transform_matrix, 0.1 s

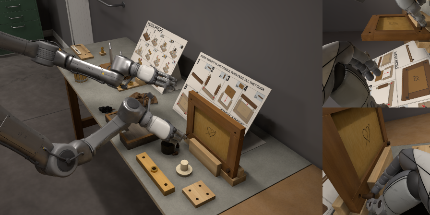R 770 -243 60, 77 -4 -64, 0 -100 7, 3, tips 16 37 134, 17 64 136, 7 48 71, -11 45 62. L 831 -44 174, 83 -30 -46, 12 92 -37, 54, tips 13 -16 134, 25 -85 135, 6 -86 135, -11 -87 131. Base. Camera 212 -1024 791, 43 73 -53, 86 -51 0
right matrix: 0.642 0.003 0.767 0.770 0.053 -0.998 -0.041 -0.243 0.765 0.067 -0.641 0.060; gripper: 0.003; thumb: 0.016 0.037 0.134; index: 0.017 0.064 0.136; middle: 0.007 0.048 0.071; ring: -0.011 0.045 0.062
left matrix: -0.537 0.123 0.835 0.831 -0.254 0.920 -0.299 -0.044 -0.805 -0.372 -0.462 0.174; gripper: 0.054; thumb: 0.013 -0.016 0.134; index: 0.025 -0.085 0.135; middle: 0.006 -0.086 0.135; ring: -0.011 -0.087 0.131
base: 0.000 0.000 0.000

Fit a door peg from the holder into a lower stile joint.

right matrix: 0.642 0.002 0.767 0.772 0.054 -0.998 -0.042 -0.243 0.765 0.068 -0.640 0.060; gripper: 0.000; thumb: 0.017 0.043 0.133; index: 0.018 0.059 0.134; ring: -0.011 0.045 0.063
left matrix: -0.537 0.123 0.835 0.831 -0.253 0.920 -0.299 -0.044 -0.805 -0.372 -0.463 0.174
